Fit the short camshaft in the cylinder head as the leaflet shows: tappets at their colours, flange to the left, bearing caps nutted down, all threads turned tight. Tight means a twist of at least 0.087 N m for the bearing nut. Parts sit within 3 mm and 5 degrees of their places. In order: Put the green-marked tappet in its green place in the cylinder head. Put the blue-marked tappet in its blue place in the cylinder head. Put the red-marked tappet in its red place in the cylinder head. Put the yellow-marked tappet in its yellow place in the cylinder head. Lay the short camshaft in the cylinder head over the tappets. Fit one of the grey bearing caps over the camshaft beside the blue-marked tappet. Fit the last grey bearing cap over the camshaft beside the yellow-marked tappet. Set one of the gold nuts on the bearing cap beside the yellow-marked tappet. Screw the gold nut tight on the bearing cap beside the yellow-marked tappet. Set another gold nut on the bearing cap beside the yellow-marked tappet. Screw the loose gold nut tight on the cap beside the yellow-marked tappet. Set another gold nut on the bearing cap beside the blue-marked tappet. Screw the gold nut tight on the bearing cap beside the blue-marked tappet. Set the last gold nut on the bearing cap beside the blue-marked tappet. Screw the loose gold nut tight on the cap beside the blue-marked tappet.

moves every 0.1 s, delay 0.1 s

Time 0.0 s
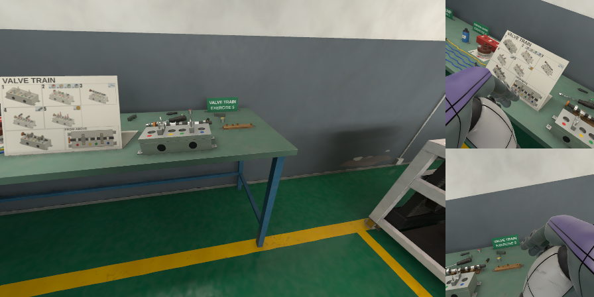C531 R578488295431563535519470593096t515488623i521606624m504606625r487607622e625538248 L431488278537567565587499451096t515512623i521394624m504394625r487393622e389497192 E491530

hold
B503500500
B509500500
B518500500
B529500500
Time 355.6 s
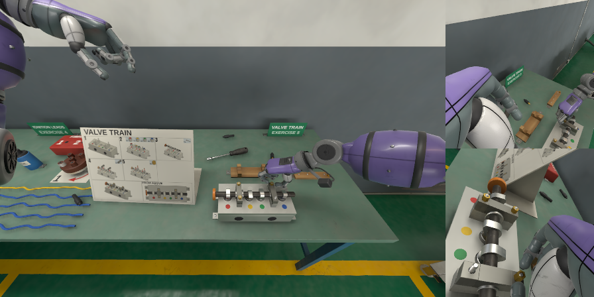C543 R545618330496600502407496538009t517530607i518564608m507544574r490540566e613537272 L445523337549577459436500423025t515481625i515425625m506457574r490460566e403541289 E500542

R498500500500451501500
R497500500500449501500
R498500499500449500500e465508534
R498500499500449499500
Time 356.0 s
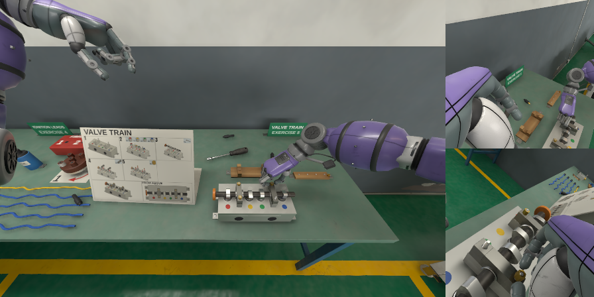C543 R545618329495600499405495469009t517530607i518564608m507544574r490540566e605544281 L445523337548577459436500423025t515481625i515425625m506457574r490460566e403541289 E500542

R499499500500449499500
R500501499500449499500e459501529
R500501499500451499500
R501500499500454499500e465493520
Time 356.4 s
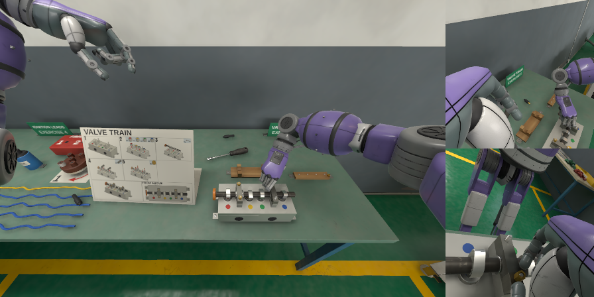C543 R544618328496600496448495415009t517530607i518564608m507544574r490540566e589546293 L445523337548577459436500423025t515481625i515425625m506457574r490460566e403541289 E500542

R500500500501460499500
R501500500501469499500
R501501500500482499500
hold
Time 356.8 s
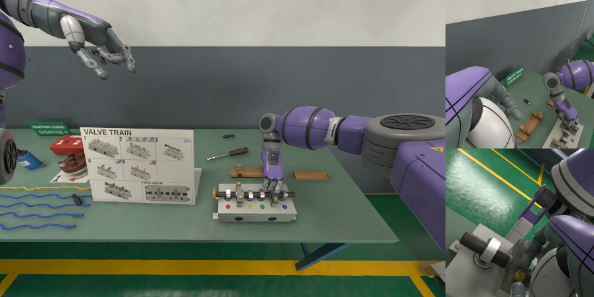C543 R545618328499600495497495400009t517530607i518564608m507544574r490540566e578545299 L445523337549577459436500423025t515481625i515425625m506457574r490460566e403541289 E500542

hold
hold
Rt500501500i500498500
Rt500505500i500495500
Ri500495500
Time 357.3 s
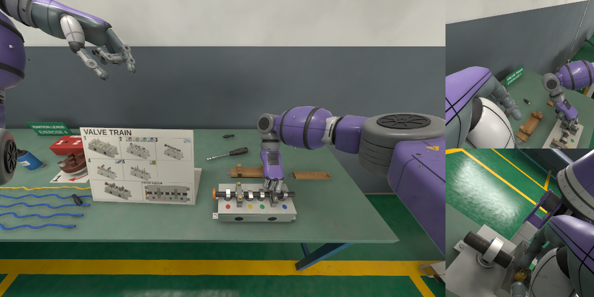C543 R545618328500600495499495400008t517530607i518563608m507544574r490540566e577545300 L445523337549577459436500423025t515481625i515425625m506457574r490460566e403541289 E500542

Ri500495500
Ri500494500
Rt500501500i501494500
Rt500502499i500500499
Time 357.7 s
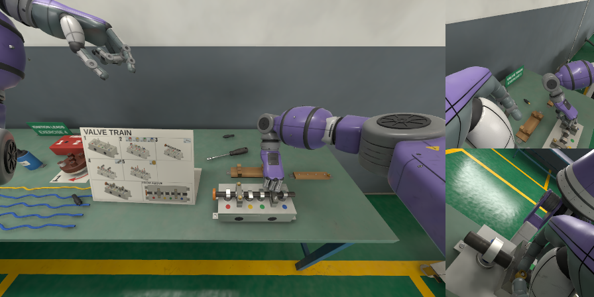C543 R545618328500600495499495400001t517535607i518558609m507544574r490540566e577544300 L445523337549577459436500423025t515481625i515425625m506457574r490460566e403541289 E500542

Rt500499499i500498498
Rt501503498i501494497m500500499r500500499
Rt501506496i502490495m500500497r500500497
R500500500t501508496i502489495
R500500501500507500500m500500497r500500497
